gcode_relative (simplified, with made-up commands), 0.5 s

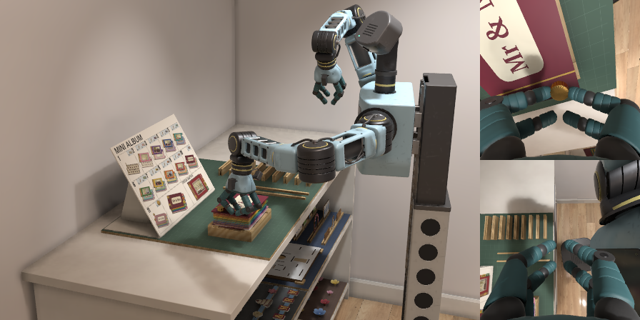R 223 -101 1178, -7 -47 -88, -99 15 0, 11, tips 19 -13 130, 19 14 131, -19 14 131, -19 -14 131. L 443 295 902, 4 9 -99, -88 48 0, 16, tips 19 16 109, 19 -17 109, -19 -12 107, -19 12 107. Base. Camera 57 2023 1669, 20 -93 -32, -98 -21 0

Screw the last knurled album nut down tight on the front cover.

T1 G91 G1 X0.0 Y0.3 Z0.0
T2 G91 G1 X0.6 Y0.5 Z0.1 A0.0 B0.0 C0.0 S29.1
T2 M100 (thumb) 0.0 10.5 1.9
T2 M100 (index) 0.0 -12.9 2.9
T2 M100 (middle) 0.0 -9.1 0.7
T2 M100 (ring) 0.0 9.7 1.1
